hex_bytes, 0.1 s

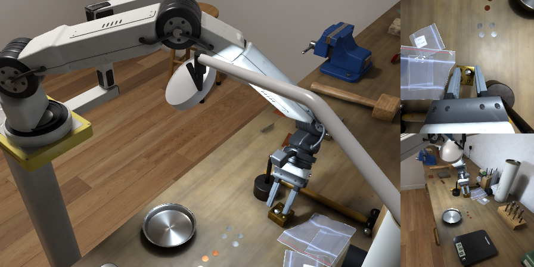R 169 629 543, -36 77 -53, -83 0 56, 26. Camera 669, 0 63 78, 100 -1 0

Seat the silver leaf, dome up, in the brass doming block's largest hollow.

8367FB7A28008008009EA
